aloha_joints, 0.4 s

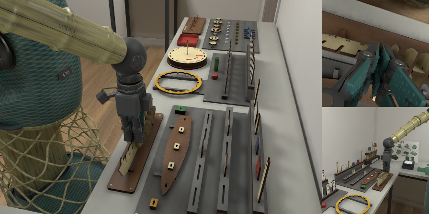R joints 140 32 41 127 -61 -56 49, 567 -114 73, 0 0 -100, -31 95 0, 4. Torso joints 486. Base. Camera 960 -615 591, -43 71 -56, 86 52 -1
[2.451, 0.556, 0.715, 2.213, -1.070, -0.974, 0.862, 0.03, 0.486, 0.000, 0.000, 0.000]

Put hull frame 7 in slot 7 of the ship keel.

[2.440, 0.549, 0.704, 2.215, -1.082, -0.955, 0.869, 0.00, 0.486, 0.000, 0.000, 0.000]
